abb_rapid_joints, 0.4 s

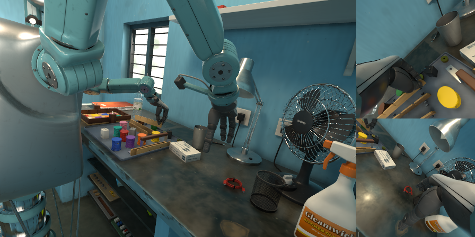R joints 24 147 -57 127 -1 16 118, 302 -500 206, 0 0 -100, 100 0 0, 96, tips 15 -12 123, 21 106 124, 4 106 125. L joints 76 0 -71 71 33 -80 58, 590 -49 91, 0 1 -100, -99 11 0, 0, tips 15 -40 124, 21 -54 125, 4 -55 125. Torso joints 328. Base. Camera -135 -672 376, 79 56 -25, 60 -79 13
T_ROB_R: MoveAbsJ [23.8,147.0,-56.6,126.6,-0.7,15.6,118.1], vmax, fine, tool0;
T_ROB_R: g_MoveTo 96.0;
T_ROB_R: Set_thumb [15.0,-11.9,123.1];
T_ROB_R: Set_index [21.2,105.6,124.3];
T_ROB_R: Set_middle [4.1,106.2,125.3];
T_ROB_L: MoveAbsJ [76.2,0.4,-71.2,70.7,33.1,-80.0,58.2], vmax, fine, tool0;
T_ROB_L: g_MoveTo 0.0;
T_ROB_L: Set_thumb [15.3,-39.6,123.9];
T_ROB_L: Set_index [21.4,-53.8,125.2];
T_ROB_L: Set_middle [3.9,-55.1,125.4];
Set_torso [327.6];
Set_base [0.0,0.0,0.0];

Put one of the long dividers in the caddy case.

T_ROB_R: MoveAbsJ [23.8,146.9,-56.7,126.7,-0.7,15.5,118.1], vmax, fine, tool0;
T_ROB_L: MoveAbsJ [77.0,1.0,-71.1,71.8,34.1,-80.9,58.0], vmax, fine, tool0;
T_ROB_L: Set_thumb [16.7,-51.1,119.9];
T_ROB_L: Set_index [20.6,-45.9,122.1];
T_ROB_L: Set_middle [4.0,-50.5,123.2];
Set_base [0.0,0.2,0.0];
